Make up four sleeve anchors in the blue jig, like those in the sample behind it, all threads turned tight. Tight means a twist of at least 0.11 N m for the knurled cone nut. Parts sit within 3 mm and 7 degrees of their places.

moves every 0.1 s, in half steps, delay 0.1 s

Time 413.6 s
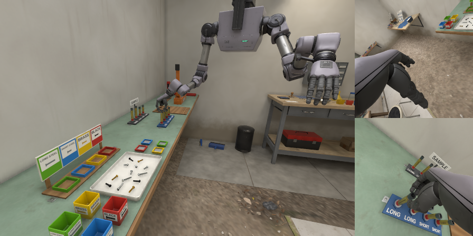C518 R472585560500600501402500518022t515528624i522566625m505565625r488541559l473539554e550523616 L624527402500600500553500585096t515512623i526395624m505394625r484394622l460398603e664506493

R497498501496388499500
R498498499496392499500r500499503
R497498501498396499500l500500501
R497498501498400499500r500500501
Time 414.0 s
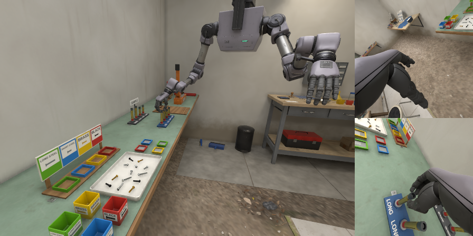C518 R472585561500600501420501439023t515528624i522566625m505566625r489540565l473538559e543517635 L624527402500600500553500585096t515512623i526395624m505394625r484394622l460398603e664506493

R497500501499400497500
R498500499499402497500
R498498499499402497500
R498496499499400496500
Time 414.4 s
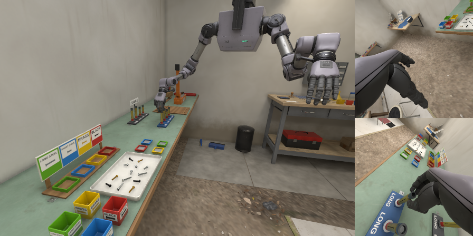C518 R471586561499600502482501402023t515528624i522567625m505566625r489540566l473538559e526509641 L624527402500600500553500585096t515512623i526395624m505394625r484394622l460398603e664506493

R499496497499394496500
R498496495498390495500
R499496496499386496500
R499496496501388498500
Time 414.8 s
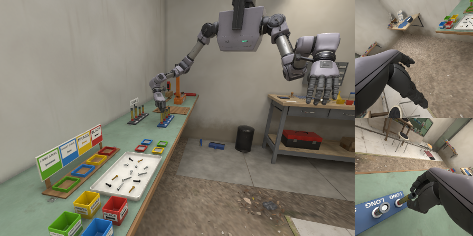C518 R471586561499600500556501417023t515528624i522567625m505566625r489540566l473538559e513507627 L624527402500600500553500585096t515512623i526395624m505394625r484394622l460398603e664506493

R501498498501390498500
R503496499501402496500
R503496497503442497500
R503498499
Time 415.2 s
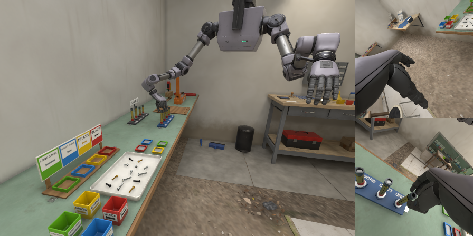C518 R471585561499600498598500483023t515528624i522567625m505566625r489540566l473538559e509509601 L624527402500600500553500585096t515512623i526395624m505394625r484394622l460398603e664506493

hold
hold
Ri500498500m500498500
Rt500503500i500496500m500496500
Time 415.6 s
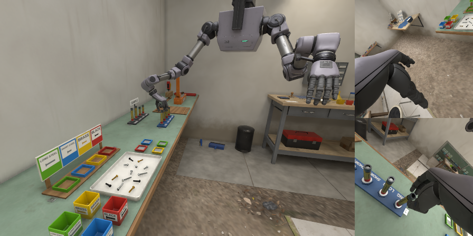C518 R471585561500600500600500491023t515528624i522567625m505566625r489540566l473538559e510508598 L624527402500600500553500585096t515512623i526395624m505394625r484394622l460398603e664506493

hold
Ri500496500m500496500
Rt500503500i500496500m500497500
hold
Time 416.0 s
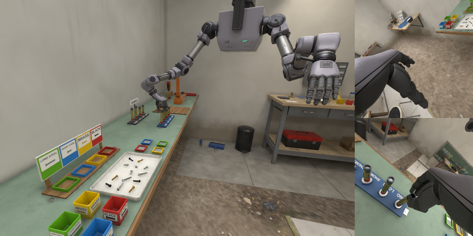C518 R471585561500600500600500491016t515531624i522562625m505562625r489540566l473538559e510508598 L624527402500600500553500585096t515512623i526395624m505394625r484394622l460398603e664506493

Rt500499500i500499500m500499500
Rt501513496i499494498m500494497r500500499l500500499
Rt503525490i499488495m500488494r500500497l500500497
Rt503528488i499486494m500487493
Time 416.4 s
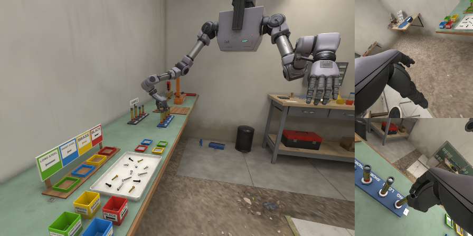C518 R471585561500600500600500491012t515533623i522560625m505559624r489540565l473538559e510508598 L624527402500600500553500585096t515512623i526395624m505394625r484394622l460398603e664506493

Rt503526489i499486494m500487494r500500497l500500498
R499498497500506500500t503525490i499486495r500500497l500500498
R499498496500518500500t503523491i499487496m500488495l500500498
R499500497500534500500t503522492i499488496m500489495r500500497l500500498
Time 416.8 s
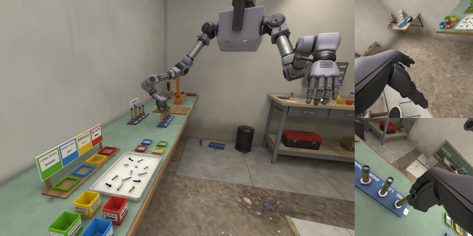C518 R471585560500600500599500487010t515534623i522559625m505559624r489540561l473538555e509508598 L624527402500600500553500585096t515512623i526395624m505394625r484394622l460398603e664506493

R497500501500556500500t503519493i499489496m500490496l500501498
R497500503499584502500t502516495i499491497m500492497r500501497l500501498
R499502504499606502500t502514495i499493497m500493497l500501498
R501502504500614500500t502512496m500494497r500501498l500501498
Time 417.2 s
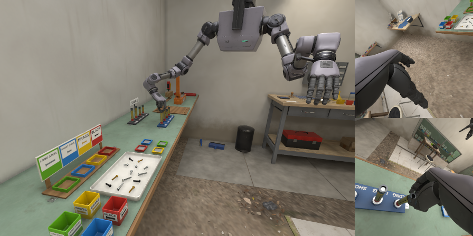C518 R471585560499600501581501441011t514533624i522559625m505559625r488541558l473539553e510509611 L624527402500600500553500585096t515512623i526395624m505394625r484394622l460398603e664506493

R501500504498616499500t502511497i500494498m500495498r500501499
R501502503497610501500t503513496m500494497r500501499l500501499
R501502503499606502500t503516495i499492498m500493497r500501499
R504500501497604501500
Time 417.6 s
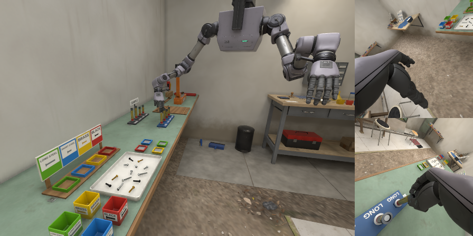C518 R471585561501600502511502401011t514533624i522559625m505559624r488542556l472540551e517507635 L624527402500600500553500585096t515512623i526395624m505394625r484394622l460398603e664506493

R504500501497600503500
R504502501499600504500
R503502499501600503500
R503502499501604503500t503514495i499493497m500494497
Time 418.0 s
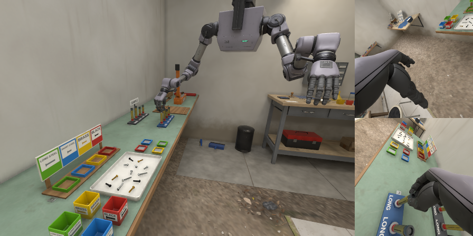C518 R471585561501600500440501420011t514533624i522559625m505559625r488543556l472540551e533512640 L624527402500600500553500585096t515512623i526395624m505394625r484394622l460398603e664506493

R502502501501608503500t503513496
R503502499501614503500
R503500499503618503500t503515495
R503500499503616503500t503517494i499492497m500493497
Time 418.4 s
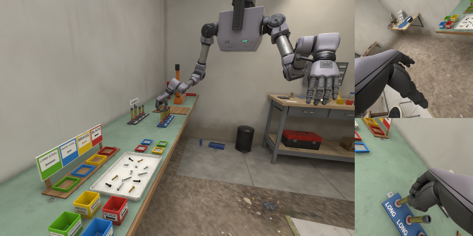C518 R472585561501600499401501488011t515533624i522559625m505559624r488543556l472540551e548521628 L624527402500600500553500585096t515512623i526395624m505394625r484394622l460398603e664506493

R501500496502616501500
R501500496502618501500i499491497m500492497
R501500496504616501500t503517494
R501500498504616499500
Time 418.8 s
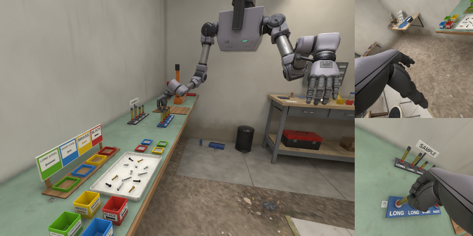C518 R472586561500600499426501568010t515534623i522559625m505559624r488543556l472540551e547524605 L624527402500600500553500585096t515512623i526395624m505394625r484394622l460398603e664506493

R501500496503616499500
R501500498503598499500
R502498501503554499500
R502498501t502516495m500493497
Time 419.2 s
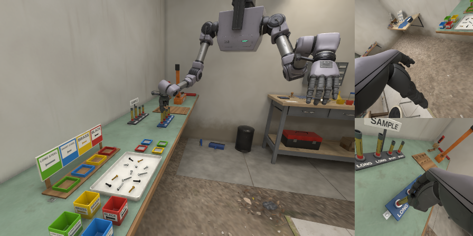C518 R472586560499600500493500600011t515534623i522560625m505559625r488543556l472540551e535519587 L624527402500600500553500585096t515512623i526395624m505394625r484394622l460398603e664506493

hold
hold
R496500499501496498500t501509497i500495498m500496498
R494500498501494498500t500502500i500499500m500499500
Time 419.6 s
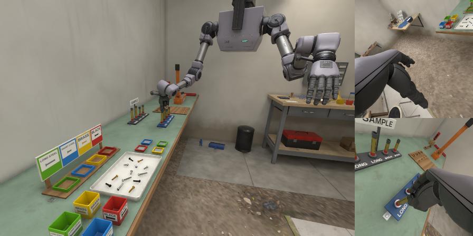C518 R472585560500600500495500600011t515533624i522559625m505559625r488543556l472540551e533518586 L624527402500600500553500585096t515512623i526395624m505394625r484394622l460398603e664506493

R496500499500488500500t500499500i500501500m500501500
R500500500500476500500
R504500501500454500500i500501500m500501500
R501500503500434500500t500499500i500501500m500501500
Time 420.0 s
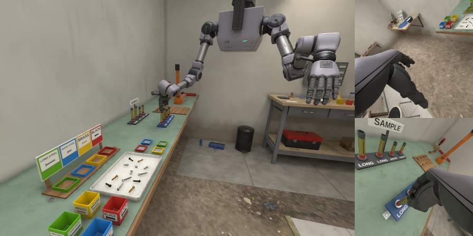C518 R471585560501600501481500598014t515531624i522561625m505561625r488543556l472540551e535519587 L624527402500600500553500585096t515512623i526395624m505394625r484394622l460398603e664506493

R501502503498412499500t500497500i500503500m500504500
R502502501498398499500t500496500i500503500
R502502501499390502500t500498500i500503500m500504500r500499502l500499502
R501500503497388501500t500499500r500499505l500499504
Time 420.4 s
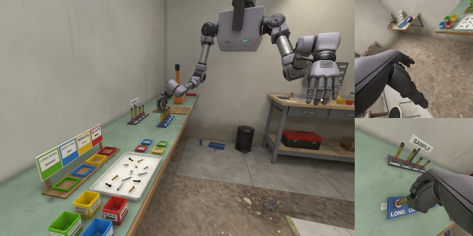C518 R472586560501600501423501564021t515528624i522565625m505564625r488543556l472540551e545523600 L624527402500600500553500585096t515512623i526395624m505394625r484394622l460398603e664506493

R499500502498388499500i500501500r500499506l500499504
R499500502498388499500i500501500r500499505l500499505
R499500502497386501500r500499505l500499504
R499498502496388501500t500499500r500499504l500499503
